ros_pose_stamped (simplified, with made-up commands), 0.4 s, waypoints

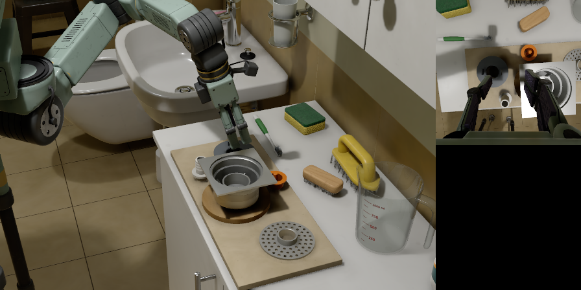R 648 -61 134, 28 2 -96, 7 -100 0, 63. Camera 400 -1213 898, 15 81 -56, 98 -19 -1
pose: {position: {x: 0.6481, y: -0.0607, z: 0.1340}, orientation: {x: -0.989, y: -0.037, z: -0.141, w: 0.005}}
gripper: {position: 0.0633}

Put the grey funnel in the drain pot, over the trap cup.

pose: {position: {x: 0.6596, y: -0.0131, z: 0.1060}, orientation: {x: -0.964, y: -0.036, z: -0.262, w: 0.010}}
gripper: {position: 0.0716}
